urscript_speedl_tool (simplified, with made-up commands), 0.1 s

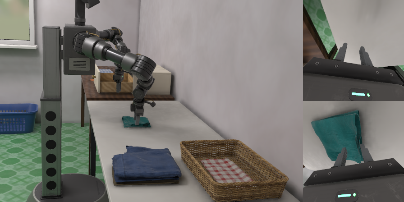R -52 629 1995, -7 94 32, 21 33 -92, 42. L -208 565 2509, 0 100 0, -13 0 -99, 39. Base. Camera 666, 1 24 97, 100 -6 0

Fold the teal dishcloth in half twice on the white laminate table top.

right: speedl(in_tool([0.002, 0.000, 0.004, -0.41, 0.02, -0.01]), a=5)
right: rq_move(139)
left: speedl(in_tool([0.000, 0.000, 0.000, 0.00, 0.00, 0.00]), a=5)
left: rq_move(165)
set_base([0.000, 0.000, 0.00])
